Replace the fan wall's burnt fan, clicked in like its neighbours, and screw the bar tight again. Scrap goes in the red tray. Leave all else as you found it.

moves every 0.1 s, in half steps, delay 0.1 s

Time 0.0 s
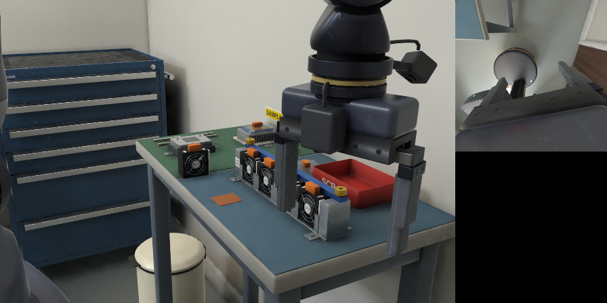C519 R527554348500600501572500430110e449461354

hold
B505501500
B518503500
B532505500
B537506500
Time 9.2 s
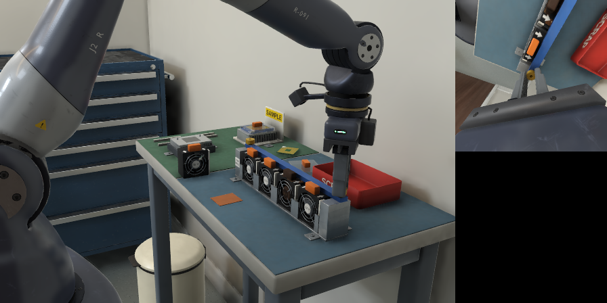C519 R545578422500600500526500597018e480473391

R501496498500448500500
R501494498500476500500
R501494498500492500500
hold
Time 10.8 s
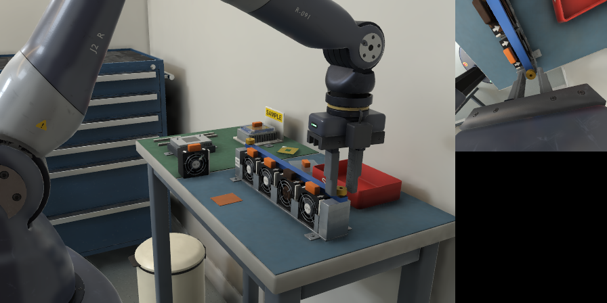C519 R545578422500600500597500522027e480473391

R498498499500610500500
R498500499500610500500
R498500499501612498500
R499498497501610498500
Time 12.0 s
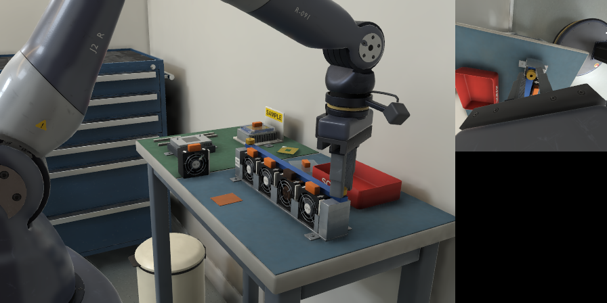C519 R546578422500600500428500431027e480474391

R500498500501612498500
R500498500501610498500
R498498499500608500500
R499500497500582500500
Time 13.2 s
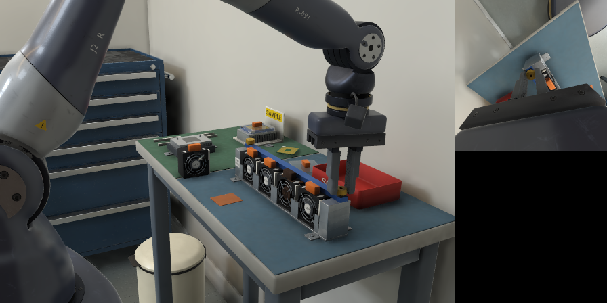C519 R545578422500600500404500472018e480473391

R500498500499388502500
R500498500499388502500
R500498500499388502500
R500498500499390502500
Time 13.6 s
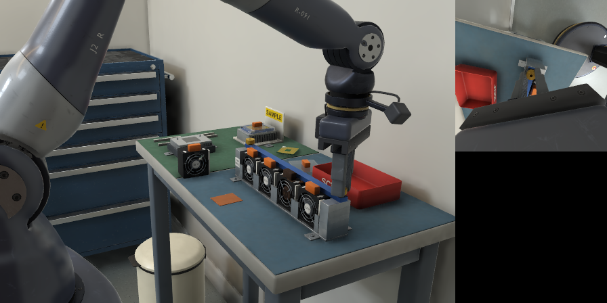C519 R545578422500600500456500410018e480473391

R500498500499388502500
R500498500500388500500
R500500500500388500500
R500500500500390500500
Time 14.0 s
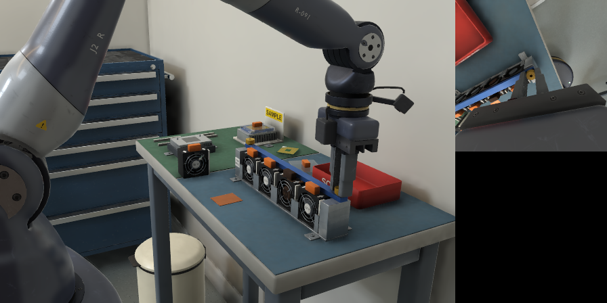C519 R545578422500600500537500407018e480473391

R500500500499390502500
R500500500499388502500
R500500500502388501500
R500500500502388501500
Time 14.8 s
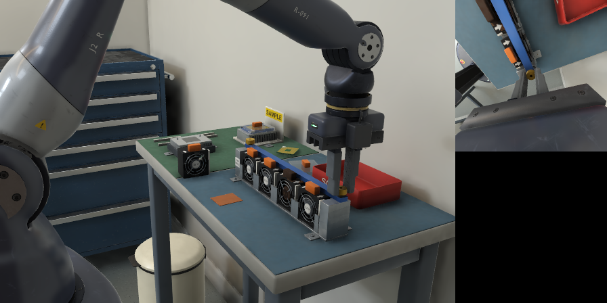C519 R545578422500600500589500546018e480473391

R500500500502388501500
R500500500501390503500
R500500500500394500500
R500496500500420500500
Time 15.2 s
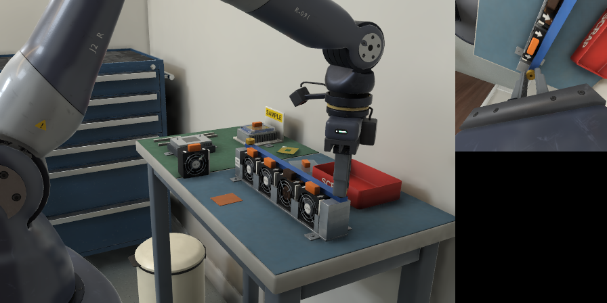C519 R545578422500600500525500597018e480473391

R500494500500446500500
R500494500500474500500
hold
hold
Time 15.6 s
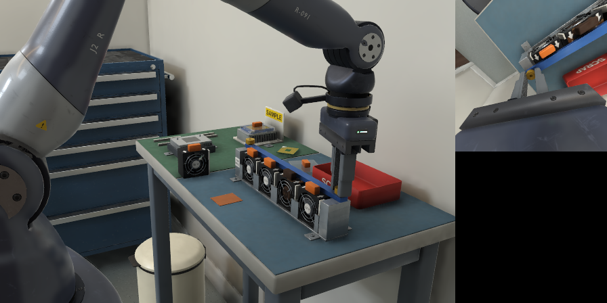C519 R545578422500600500482500598018e480473391

R500496500500518500510
R500498500501538498509
R499500497501570498500
R499500497500596500500
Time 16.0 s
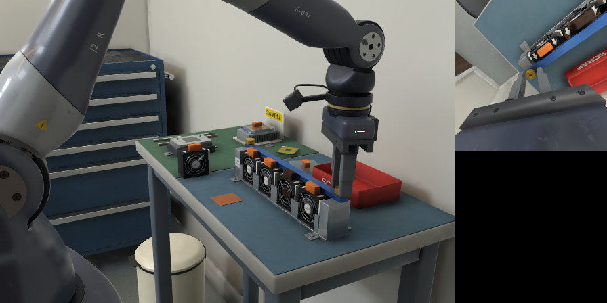C519 R546577422500600500495500600027e480473391

R499500497500608500500
R498500499500612500500
R498498499500612500500
R498498499500610500500
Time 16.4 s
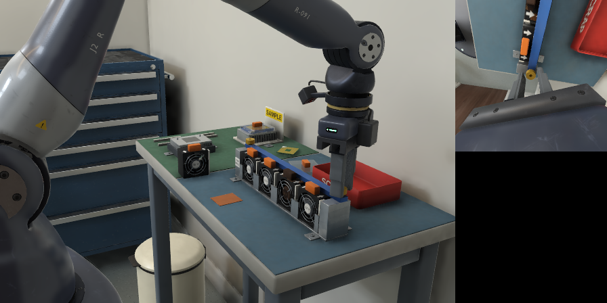C519 R546577422500600500566500575027e480473391

R499500497501612498500
R499500497501612498500
R498498499500610500500
R500498500500610500500
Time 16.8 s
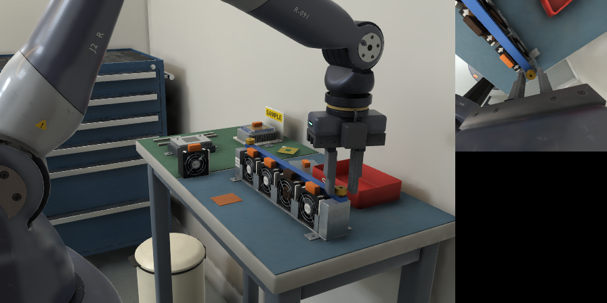C519 R545577422501600500600499501027e480473391

R500500500500614500500
R499500497500612500500
R499498497500612500500
R498498499500610500500
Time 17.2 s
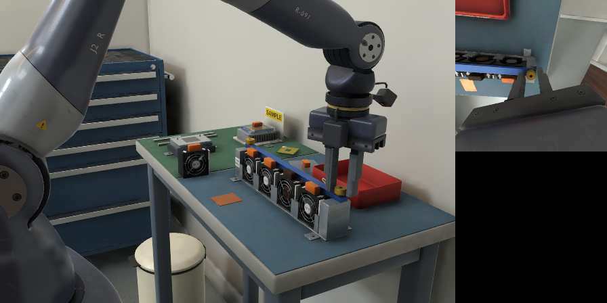C519 R546578422500600500568500427027e480473391

R500498500501610498500
R500500500499612497500
R498498499500610500500
R498498499500612500500
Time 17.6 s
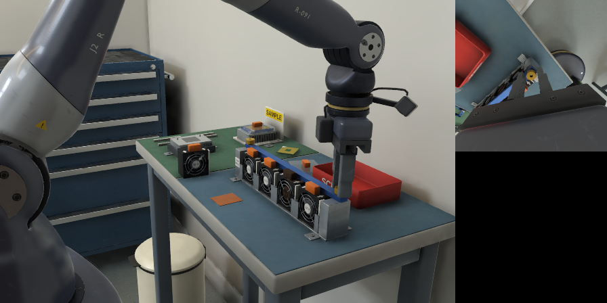C519 R546577422500600500492500400027e480473391

R499498497501612498500
R498500499501610498500
R500500500500612500500
R500500500500610500500
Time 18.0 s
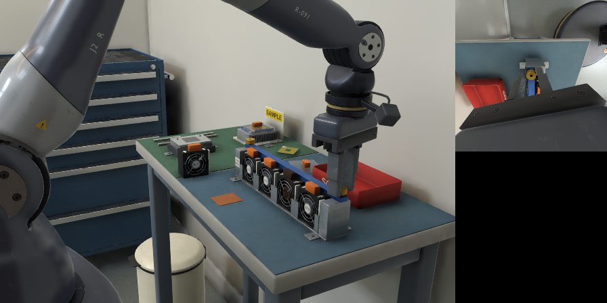C519 R545577422500600500414500448027e480474391

R499498497501610498500
R499498497501606498500
R498498499500582500500
R500500500500550500485
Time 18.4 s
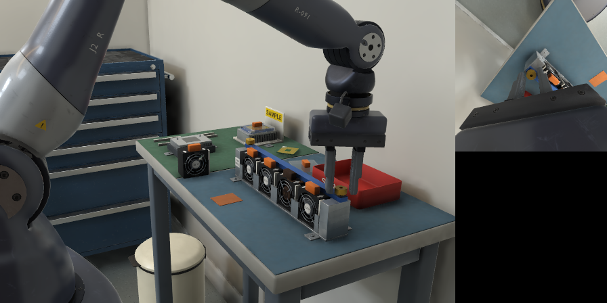C519 R545577422500600500401500516027e480473391

R500498500500508500500
R499498497500472500500
R499498497500432500500
R499498497500402500500
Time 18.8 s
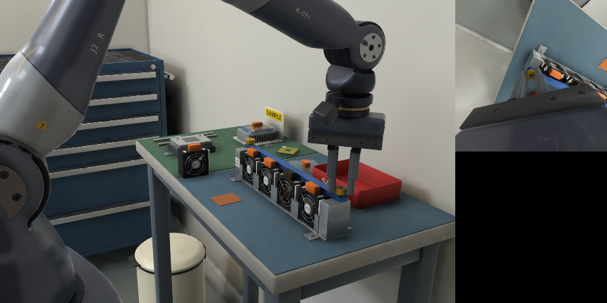C519 R545578422500600500404500528018e480473391

R499498497500390500492
R501498498500390500500
R501498498500388500500
R501498498499388502500
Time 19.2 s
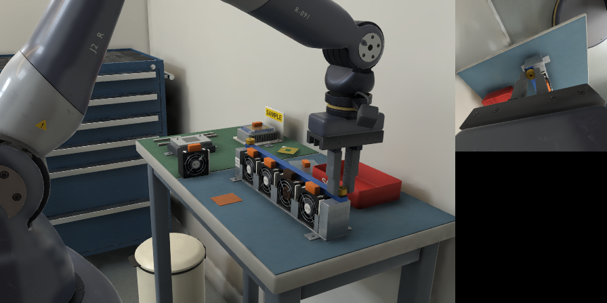C519 R545577422500600500411500454018e480473391

R501498498499388502500
R501498498500390500500
R501498498500388500500
R501498498500388500500
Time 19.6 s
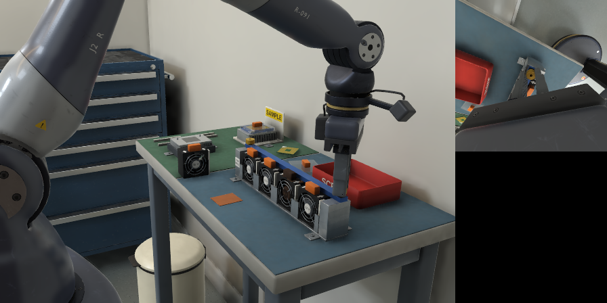C519 R545577422500600500475500403018e480473391

R501498498500388500500
R503500499500388500500
R502500501499388502500
R502500501499390502500
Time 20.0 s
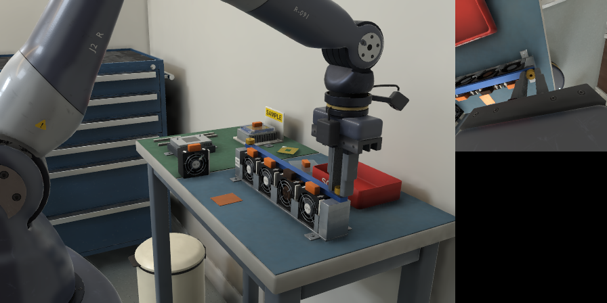C519 R545577422500600500556500417018e480473391

R502500501500390500500
R500500500502390501500
R500500500502390501500
R500500500500388500500
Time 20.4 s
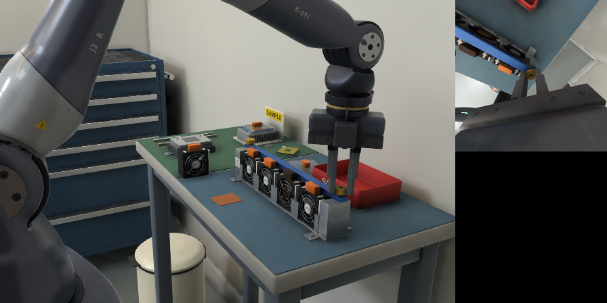C519 R545577422500600500599500485018e480473391

R500500500500388500500
R500500500500390500500
R500500500499388502500
R500500500499388502500
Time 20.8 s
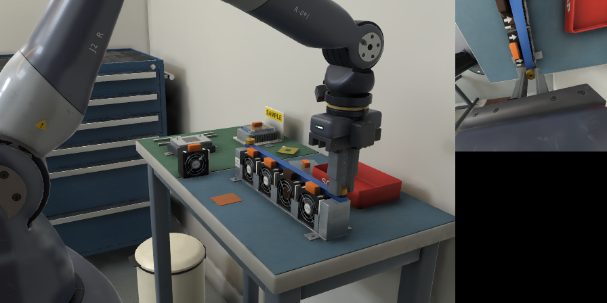C519 R546577422501600500570500571018e480473391

R500500500501388503500
R498500499502392501500
R498496499500418500500
R498494499500450500500
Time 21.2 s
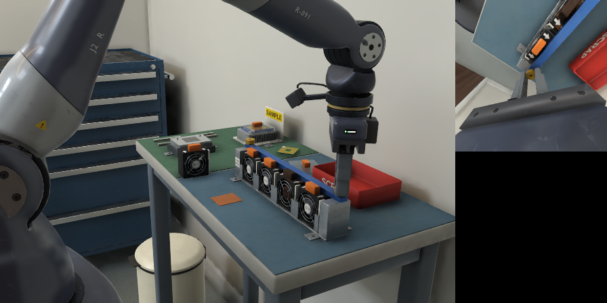C519 R546577422500600500506500600018e480473391

R498494499500474500500
hold
hold
R498496499500518500510
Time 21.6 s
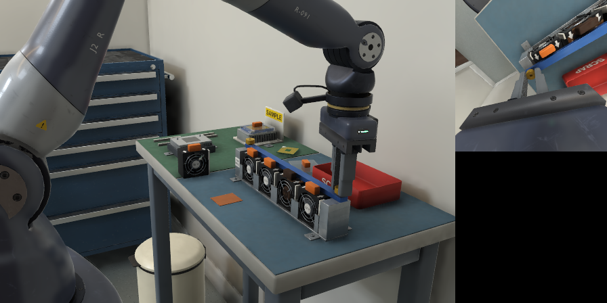C519 R546577422500600500482500598018e480473391

R498498499500538500509
R498500499500568500500
R499502497500596500500
R499500497500608500500
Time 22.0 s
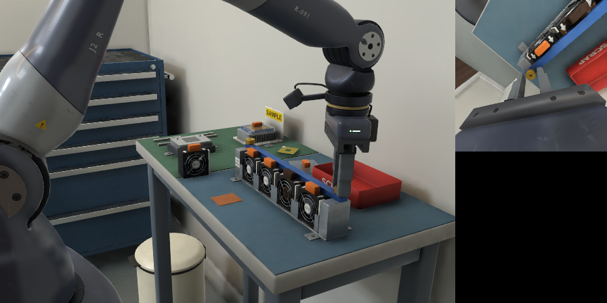C519 R545577422500600500511500599027e480473391

R499498497500612500500
R500498500500612500500
R500500500500612500500
R498500499498610499500
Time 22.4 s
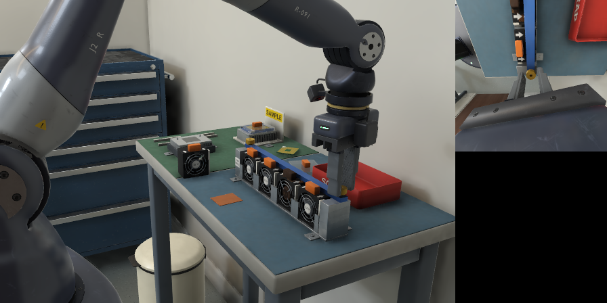C519 R546577422500600500580500560027e480473391

R499498497499612497500
R498498499501610498500
R498498499501612498500
R501500498500612500500
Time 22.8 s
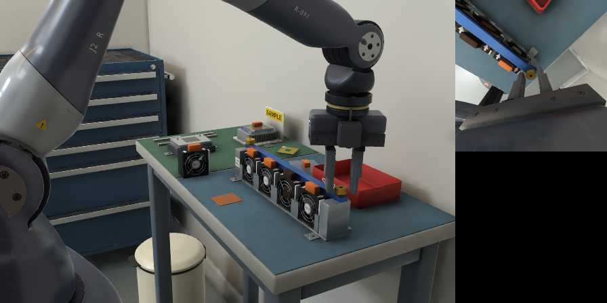C519 R545577422500600500598500481027e480473391

R501500498500610500500
R499500497500612500500
R498498499501612498500
R498498499501610498500
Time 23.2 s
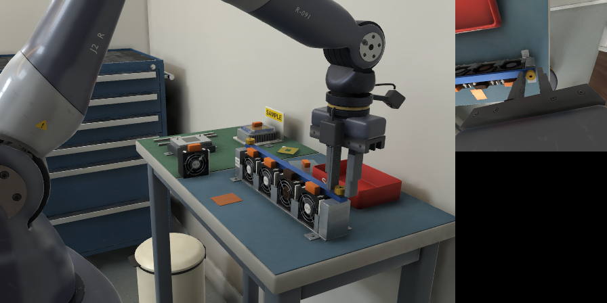C519 R546577422500600500543500410027e480473391

R498498499500612500500
R498498499500610500500
R500500500501612498500
R500500500501612498500
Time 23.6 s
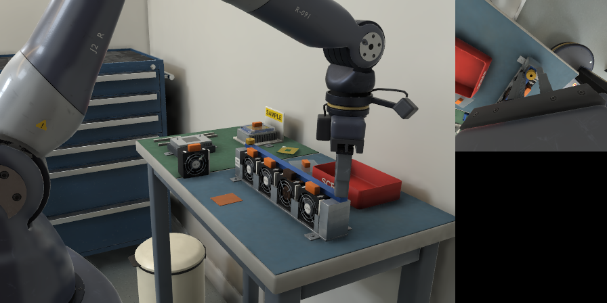C519 R545577422500600500462500408027e480473391

R499498497500612500500
R499498497500610500500
R498498499501610498500
R498500499501612498500
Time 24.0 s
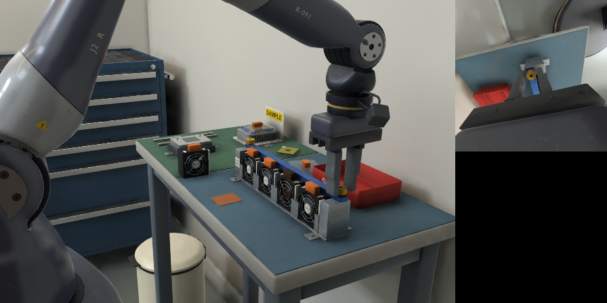C519 R545577422500600500410500457027e480473391

R500498500500608500500
R500500500500582500500
R498500499500548500485
R499498497500510500500
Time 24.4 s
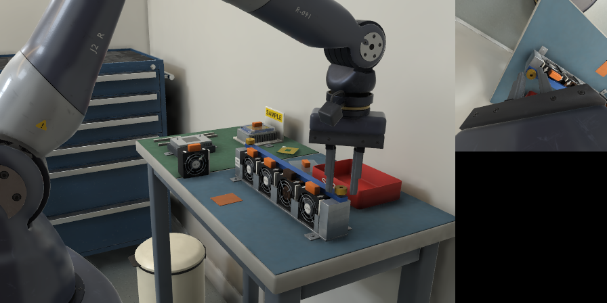C519 R546577422500600500404500529027e480473391

R501498498500472500500
R501498498500432500500
R501498498500402500500
R501498498500390500492
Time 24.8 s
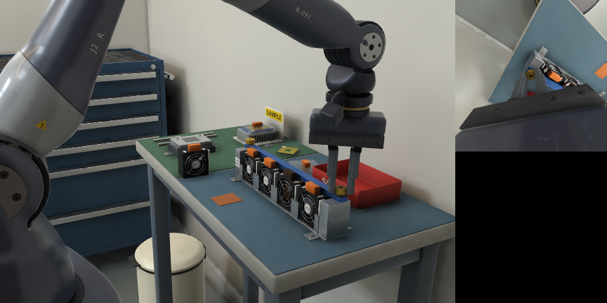C519 R545577422499600500401499513018e480474391

R501498498500388500500
R501498498500388500500
R501498498500388500500
R501498498499386502500
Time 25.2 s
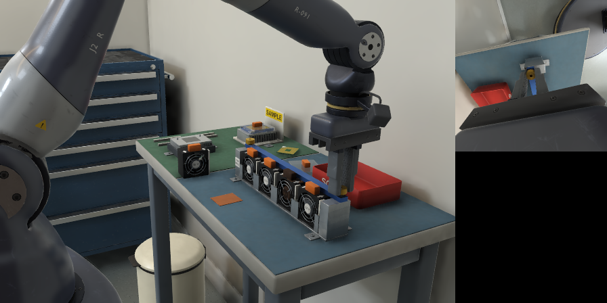C519 R545577422500600500423500436018e480473391

R501498498499386502500
R501498498499388502500
R501498498500388500500
R501498498500386500500
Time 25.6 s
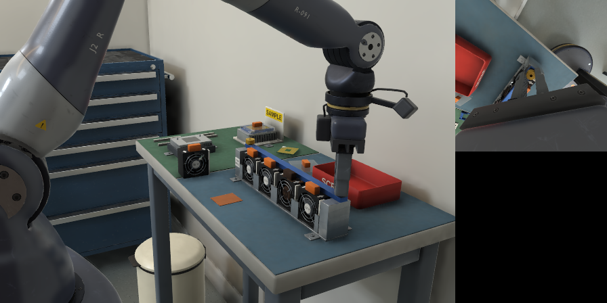C519 R545577422500600500505500400018e480473391

R501498498500386500500
R500498500500388500500
R500498500499388502500
R500498500499390502500
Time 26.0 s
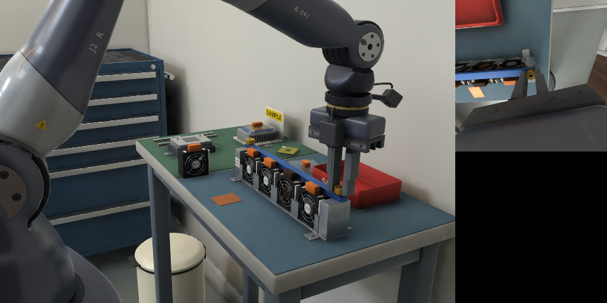C519 R545577422500600500572500430018e480473391

R500498500500390500500
R500500500502388501500
R500500500502388501500
R500500500500388500500
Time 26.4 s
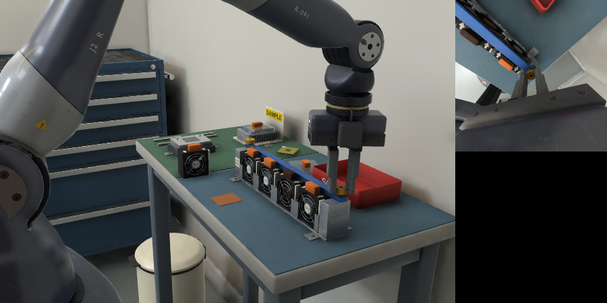C519 R545577422500600500599500517018e480473391

R500500500500390500500
R500500500499390502500
R500500500499388502500
R500500500500388500500
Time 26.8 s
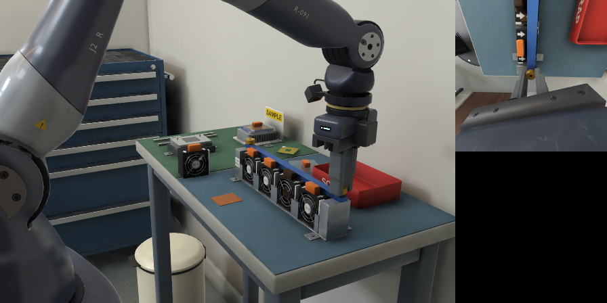C519 R545577422500600500554500584018e480473391

R500498500502394501500
R500496500499420502500
R500494500500448500500
R500494500500474500500
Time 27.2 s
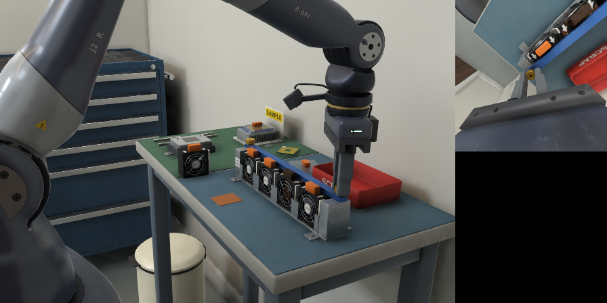C519 R545577422500600500489500599018e480473391

hold
hold
R500496500501516498510
R500498500501538498509
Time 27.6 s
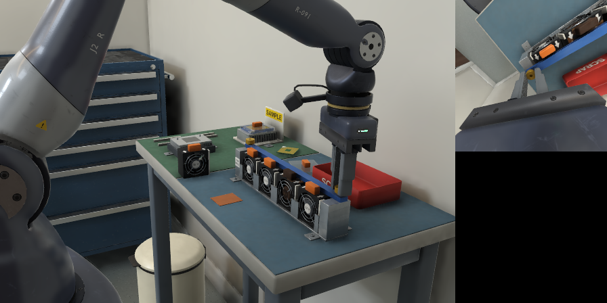C519 R545577422500600500482500598018e480473391

R498498499500570500500
R499500497500596500500
R499500497501610498500
R499500497501612498500
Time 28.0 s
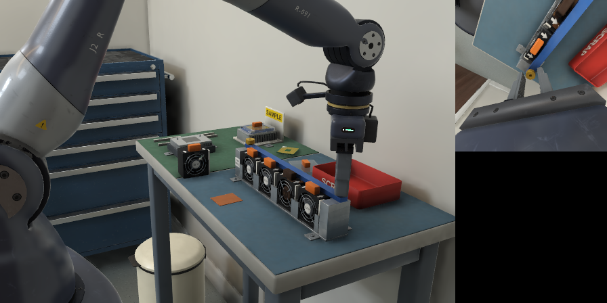C519 R546577422500600500539500592028e480473391

R498500499500612500500
R498500499500610500500
R498500499500612500500
R499498497500612500500
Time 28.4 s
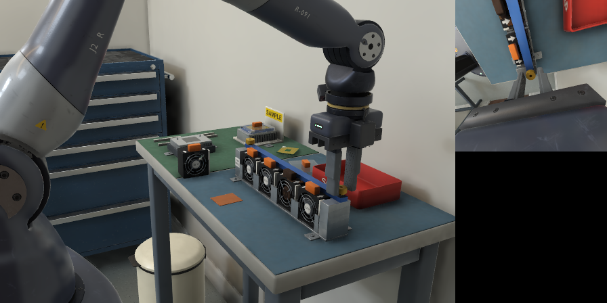C519 R546577422500600500595500532027e480473391

R499498497500610500500
R500498500501610498500
R500498500501612498500
R498500499500612500500
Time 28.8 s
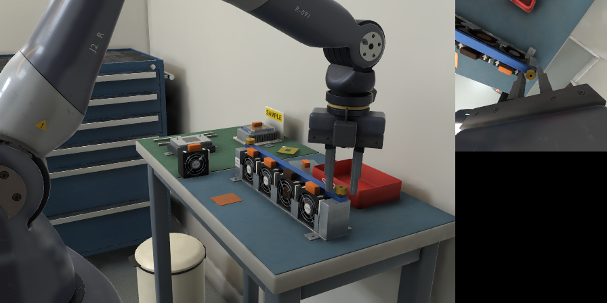C519 R546577422500600500588500452027e480473391

R499500497500612500500
R499498497500612500500
R498498499500610500500
R498498499500612500500
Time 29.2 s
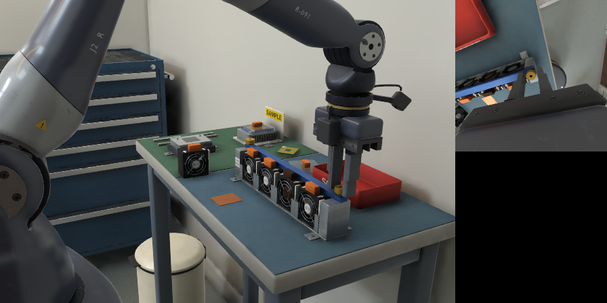C519 R545577422500600500523500403027e480473391

R500500500499612497500
R500498500499612497500
R498498499500610500500
R499498497500610500500
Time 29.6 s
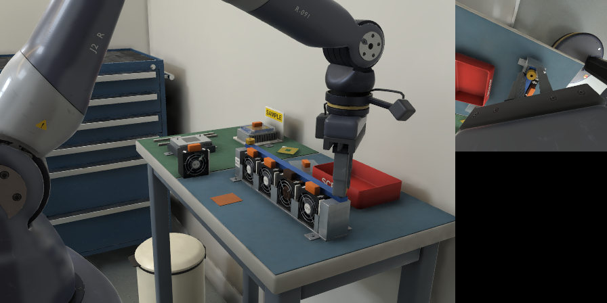C519 R546577422500600499452500412027e480473391

R499500497501612498500
R498500499501608498500
R498498499500582500500
R500498500500548500485
